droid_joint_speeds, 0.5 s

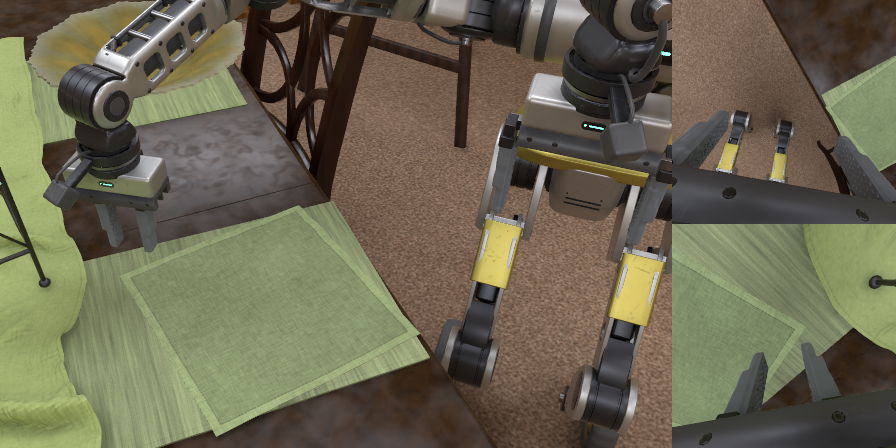R joints -61 121 37 57 118 -76 -21, 470 -549 75, -1 0 -100, 16 -99 0, 36. L joints 121 -2 -100 58 122 -98 60, 464 -44 271, 0 0 -100, 0 -100 0, 110. Torso joints 285. Camera 987 -70 670, -71 -27 -66, -36 93 1

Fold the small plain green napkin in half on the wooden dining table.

[-0.05, 0.05, -0.09, -0.04, 0.11, 0.09, -0.04, 0.67, 0.00, 0.00, 0.00, -0.01, 0.00, 0.00, 0.00, 0.00, 0.000]
